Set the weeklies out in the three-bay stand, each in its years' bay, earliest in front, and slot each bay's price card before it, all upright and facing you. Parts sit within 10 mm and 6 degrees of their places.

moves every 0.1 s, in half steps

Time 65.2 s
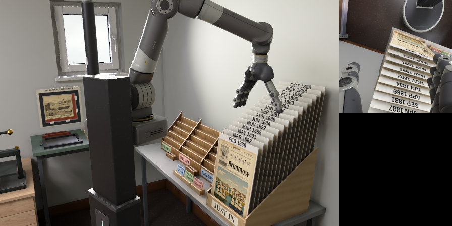C513 R592567550500600500432500573152t500408676i530590678m500590678r470590678e498466544

hold
R500494500
R500480500e500482500
R500464500e500464500
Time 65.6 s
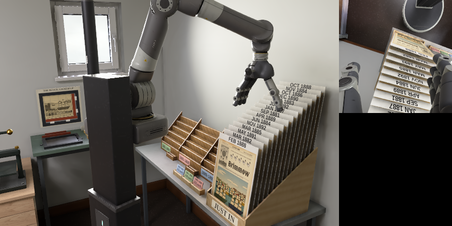C513 R592563550500600500432500573152t500408676i530590678m500590678r470590678e498465544

R500456500e500456500
R500456500e500458500
R500464500e501460498
R500480500e503474499
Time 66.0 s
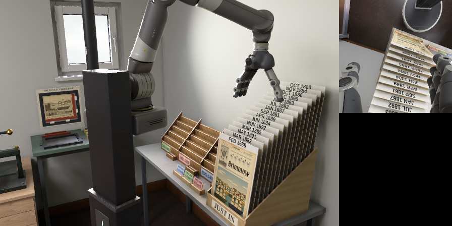C513 R592555550500600500432500573152t500408676i530590678m500590678r470590678e498455544

hold
hold
hold
hold
hold
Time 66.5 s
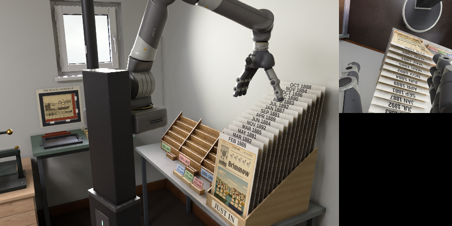C513 R592555550500600500432500573152t500408676i530590678m500590678r470590678e498454544

R498500499
R498502499500504500500
R496502494502508501500
R495504488501512503500
R492506485501516503500
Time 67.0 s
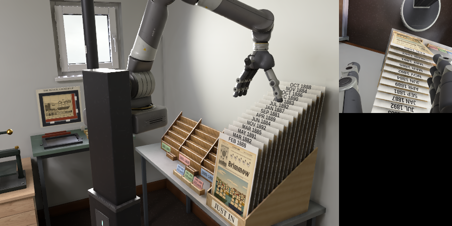C513 R591555549500600501435499576152t500408676i530590678m500590678r470590678e498454544

R491508482501522503500
R488508479503528504500
R486508475502532505500
R484510470502536505500
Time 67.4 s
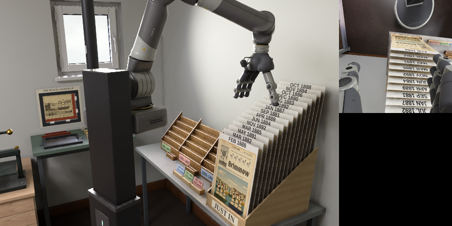C513 R589557545497600502450497587152t500408676i530590678m500590678r470590678e498454543

R483512467504540506500e501498503
R479512465504544506500
R476512463503548508500
R473514460503554508500
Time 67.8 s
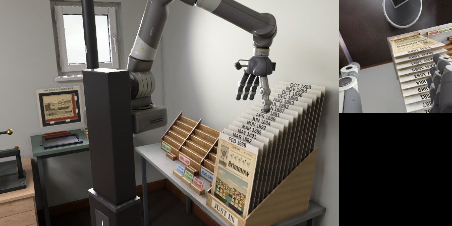C513 R584560537493600507486492599152t500408676i530590678m500590678r470590678e498454543

R472512457503558508500e497500501
R470510456502560510500e498500504
R468510457504564511500e498500499
R467512454504568511500e497500496
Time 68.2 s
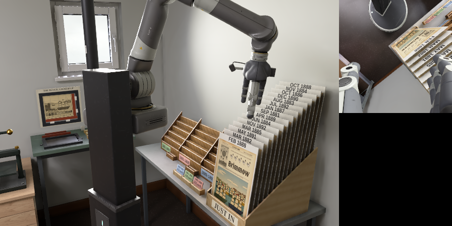C513 R578562528491599512526491596152t500408676i530590678m500590678r470590678e497454543

R466510452503570513500e497500496
R463508453503572513500e496500498
R462508454503574513500e496498500
R461506454503576513500e496498498
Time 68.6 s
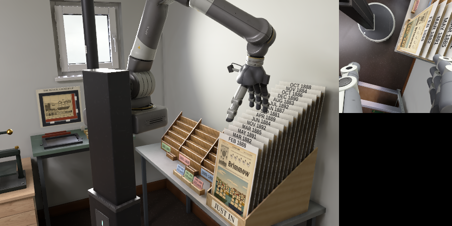C513 R570565517491597521579494561152t500408676i530590678m500590678r470590678e496454542

R461504454503578513500e495498497
R461502454504580513500e495500497
R459500453506580514500e495500497
R459498453506580514500e494498499
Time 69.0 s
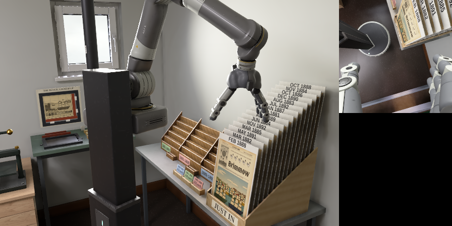C513 R561565507497596528600502504152t500408676i530590678m500590678r470590678e495453542

R459496453506582514500e492498498
R458496454506582514500e491498500
R457494456508580515500e491498500
R459492457509580513500e494498499
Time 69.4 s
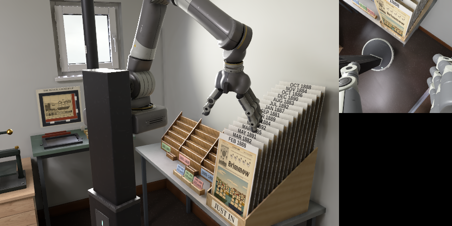C513 R552564496506594533582514444152t500408676i530590678m500590678r470590678e493453542

R460492455510580512500e493496501
R459490457510578512500e491498500
R458488459513576511500e491498500
R461488462513574509500e491498500
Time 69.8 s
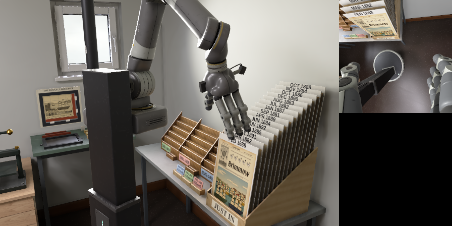C513 R543562487518592534534526410152t500408676i530590678m500590678r470590678e491452542

R462488461513572509500e491496500
R461486462513570509500e491498500
R461486462514568507500e492498503
R462486465513564504500e492498503
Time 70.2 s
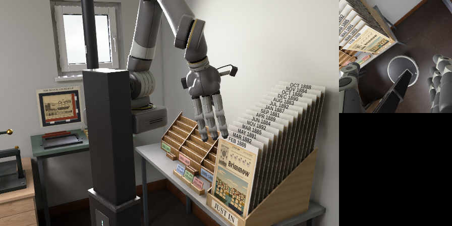C513 R535559478530590530480537409152t500408676i530590678m500590678r470590678e490452542

R462484468514560503500e492496503
R464484469514558503500
R467486472514554503500
R468486475513548502500
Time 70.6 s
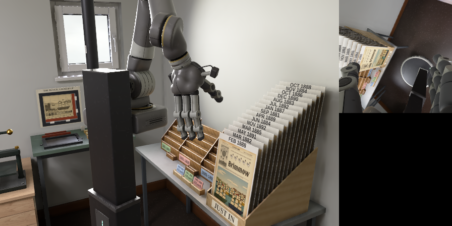C513 R528556472540588525446545429152t500408676i530590678m500590678r470590678e487451542

R470486476512544499500
R471486477512542499500e498500504
R472488479512538499500e501500503
R477490484510532498500e499498502
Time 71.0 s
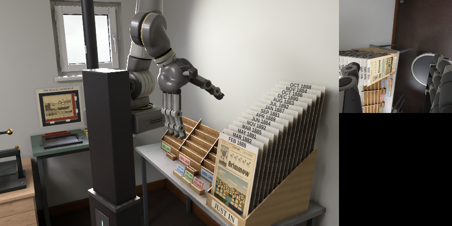C513 R521553466548586518425551459152t500408676i530590678m500590678r470590678e486451543

R479490485507528499500
R482492487507524499500
R485494490507520499500
R490496493504514500500
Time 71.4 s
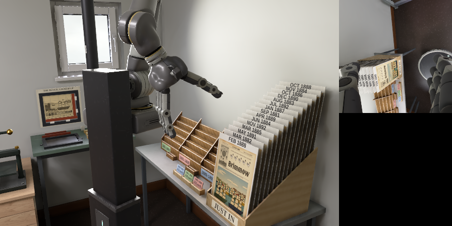C513 R517551463552584514419554475152t500408676i530590678m500590678r470590678e486450543

R493496496503510499500
R495496497
R498498499
R500500500500500500500
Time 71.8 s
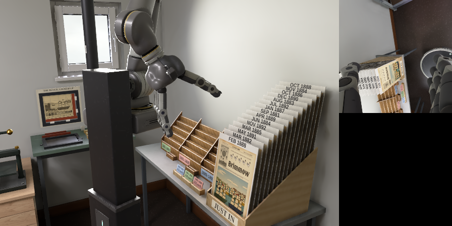C513 R515550462553584512418554481152t500408676i530590678m500590678r470590678e485450543

hold
R500500500
hold
B501500505
B503500514
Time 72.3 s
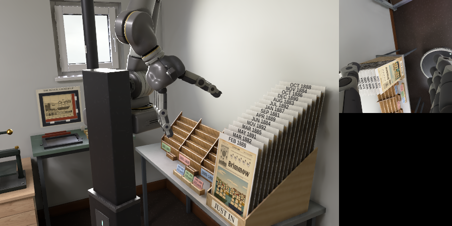C513 R516550462553584512418555481152t500408676i530590678m500590678r470590678e485450543

B505500524
B506500533
B508500541
R502500501 B510500550
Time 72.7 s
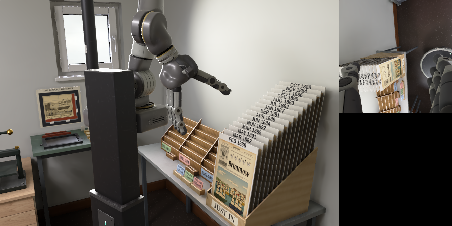C513 R526550470552584517421555474152t500408676i530590678m500590678r470590678e488450548

B511501557
B513501564
B514501568
B514501572
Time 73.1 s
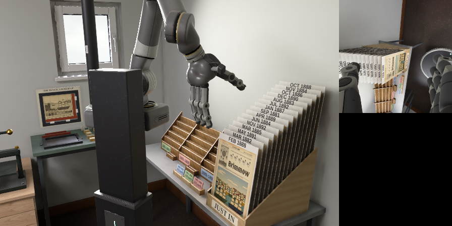C513 R545550490548584527427555459152t500408676i530590678m500590678r470590678e492450559

B515501576
B516501578
R501500503 B516501579
B516501579
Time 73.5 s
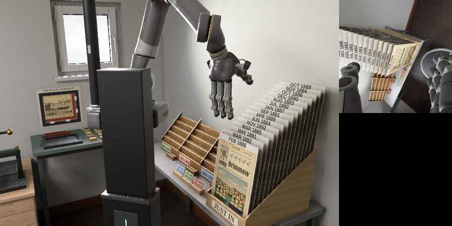C513 R563550518540584537439554443152t500408676i530590678m500590678r470590678e495450572

B515501578
R498498499 B515501575
B514501571
B513501566
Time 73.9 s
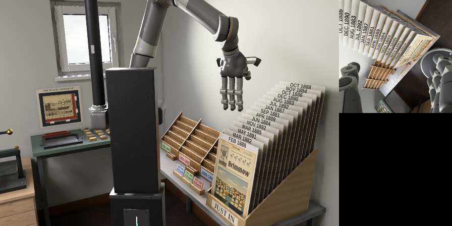C513 R572550549530584545454554430152t500408676i530590678m500590678r470590678e494450586

B512501560
B511501553
B509501545
B507501537
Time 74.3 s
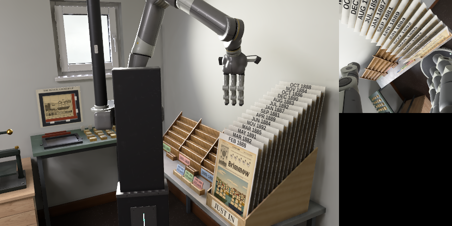C513 R575550573522584550466554423152t500408676i530590678m500590678r470590678e491450596

R499500497 B506501528
B504501519
B502500509
R499500497 B502500499
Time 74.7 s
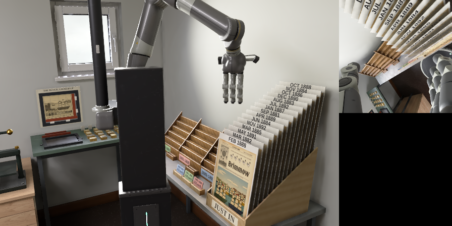C513 R575550581519584551471554421152t500408676i530590678m500590678r470590678e490450599

B506500488
R500500500 B513500476
R501500503 B519500463
B525499451
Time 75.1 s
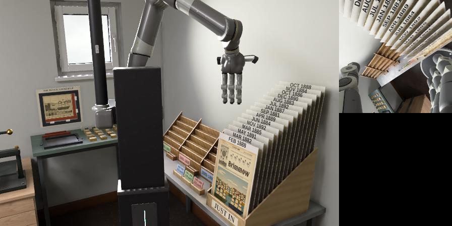C513 R574550579522584550466555423152t500408676i530590678m500590678r470590678e491450602

B530499442
R499500497 B534498436
B537498429
B539497424
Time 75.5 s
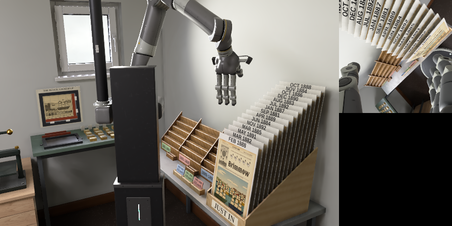C513 R570550572531584545452555431152t500408676i530590678m500590678r470590678e493450612

B540497422
B541497422
R500500500 B541497425
B538497428
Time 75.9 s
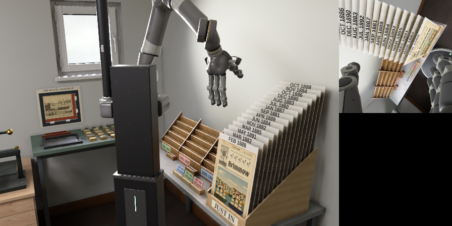C513 R564550566541584536437555444152t500408676i530590678m500590678r470590678e498450622

B535497433
B532498441
B528498451
B522499460
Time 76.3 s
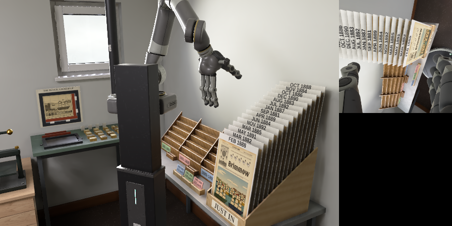C513 R558550562547584528428555457152t500408676i530590678m500590678r470590678e504450629

R500500500 B516499471
R501500498 B509499483
hold
R500500500
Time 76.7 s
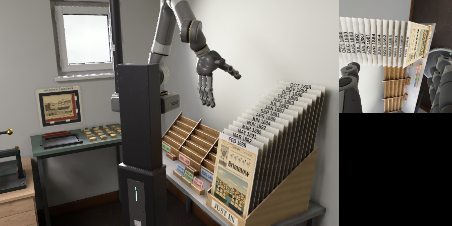C513 R556550561548584525426555461152t500408676i530590678m500590678r470590678e506450631

hold
hold
Rt500501500i500498500m500498500r500498500 B500500500
Rt500493496
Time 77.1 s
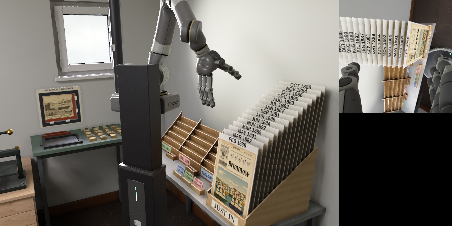C513 R556550561548584525426555461152t500408676i530590678m500590678r470590678e506450631

Rt500509503i500481506m500481506r500481506
Rt500521507i500481505m500481505r500481505
Ri500481505m500481505r500481505
Rt500519506i500481503m500481503r500481503
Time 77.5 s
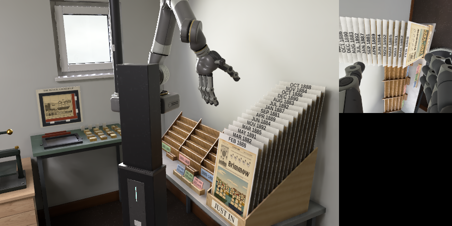C513 R556550561548584525426555461127t500421681i530571683m500571683r470571683e506450631

Rt500513503i500481502m500481502r500481502
Rt500510502i500481502m500481502r500481502
Rt500508501i500481501m500481501r500481501
Rt500508500i500481499m500481499r500481499
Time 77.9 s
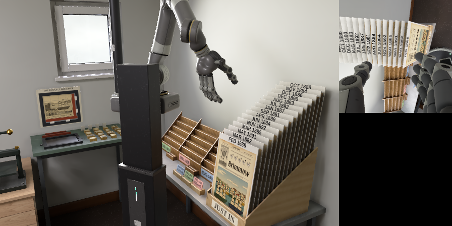C513 R556550561548584525426555461093t500433684i530550686m500550686r470550686e506450631

Rt500508500i500481499m500481499r500481499
Rt500509499i500481498m500481498r500481498
Rt500511499i500482497m500482497r500482497
R504500502t500511498i500482496m500482496r500482496
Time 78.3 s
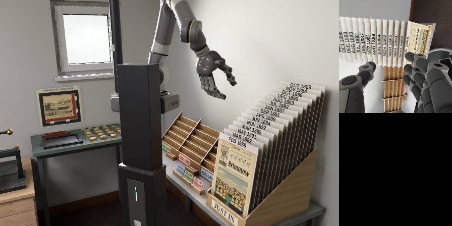C513 R556550561548584525426555461060t500444683i530527684m500527684r470527684e506450631

R520496510499500502500t500511498i500482495m500482495r500482495
R539490520498500504500t500511497i500484495m500484495r500484495
R564484534497500505500t500511496i500488495m500488495r500488495
R585480545497502505500t500511496i500492496m500492496r500492496
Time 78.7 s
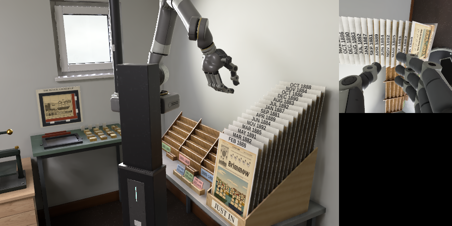C513 R565548565546585524424552461028t500457680i530508678m500508678r470508678e505450634

R601478553496502507500t500511495i500495496m500495496r500495496
R610476557495502506500i500496496m500496496r500496496
R615478560495500506500i500496496m500496496r500496496
R614480559496500507500i500496496m500496496r500496496
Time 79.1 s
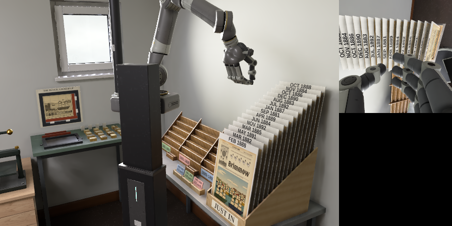C513 R588543577542588521421547460011t500467676i530502673m500502673r470502673e507450640

R615482557496500507500i500496496m500496496r500496496
R615486557496500507500
R614488559496500507500
R615490560495500506500
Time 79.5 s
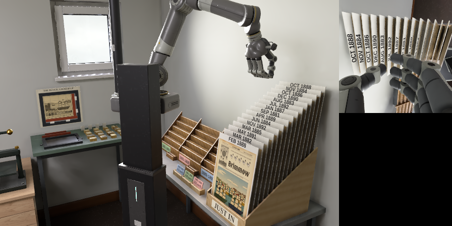C513 R610540588536591519419541459007t500468675i530498669m500498669r470498669e521454645

R614494559495500506500
R615498557495500506500
R615504557496500507500
R613512556496500507500
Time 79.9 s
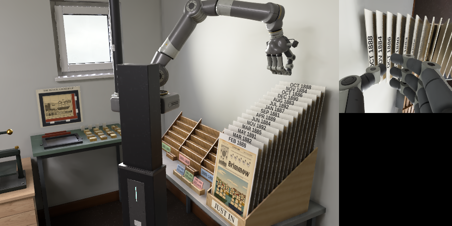C513 R639539603529595515416533457007t500468675i530498669m500498669r470498669e539464650

R604524552496500504500
R589534546496500503500
R559542529
R530548513500502500500
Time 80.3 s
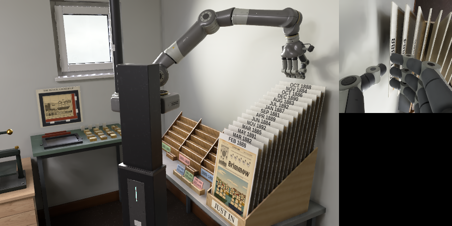C513 R658547613524596513414528456007t500468675i530498669m500498669r470498669e554478652

R508542502
R500534500500500500500
R496524498496500504500
R493518496493500510500
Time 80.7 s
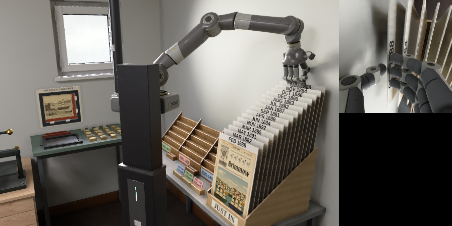C513 R659555614523597511414525456007t500468675i530498669m500498669r470498669e557481653

R489510495490500520500
R487502494488500523500
R494500495492500516500
hold
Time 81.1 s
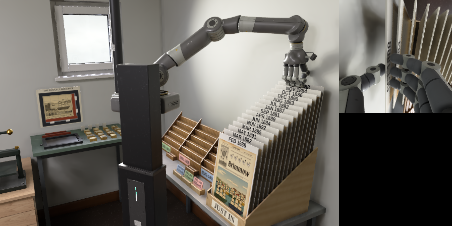C513 R657556613510599505411511455007t500468675i530498669m500498669r470498669e561487653

hold
hold
hold
Rt500511500i500494494m500494494r500493494
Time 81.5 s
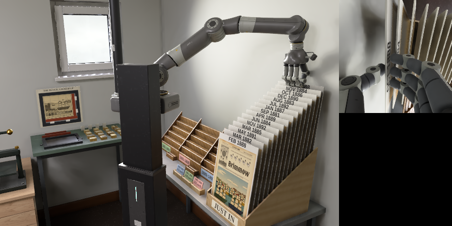C513 R657556612509599505411510455007t500468675i530498669m500498669r470498669e562487652

Rt500522495i500488491m500488491r500488491
Rt500524493i500488491m500488491
Rt500527490i500487490m500487490r500487490
Rt500528489i500487490m500487490r500487490
Rt500528488
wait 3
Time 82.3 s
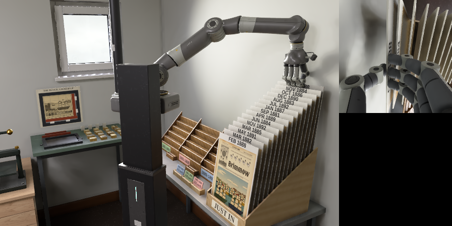C513 R657556612509599505411510455000t500474676i530494665m500494665r470494665e562487652

R498480499501500498500
R498460499502500496500
R497444501502500496500
R497436501502500496500
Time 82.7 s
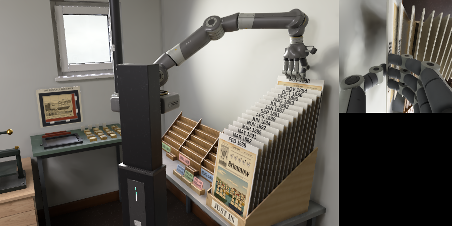C513 R657547612511599506412513455000t500474676i530494665m500494665r470494665e560485651

R500424500503500495500
R497416501504500493500
R493418510504500491500
R488424523504500491500
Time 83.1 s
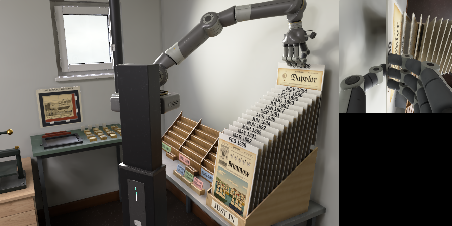C513 R656530614517598508412519456000t500474676i530494665m500494665r470494665e557480649

R479432555505500489500
R468438582507500490500
R456448601504500491500
R452458606504500493500
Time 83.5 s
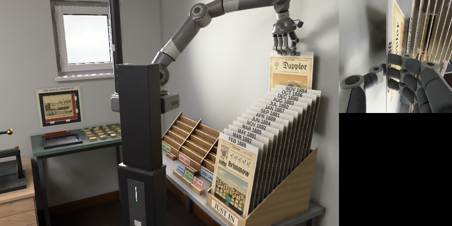C513 R649517632525596512414528457000t500474676i530494665m500494665r470494665e543468658

R450472609503500495500
R447484610
R445494611
R443500610
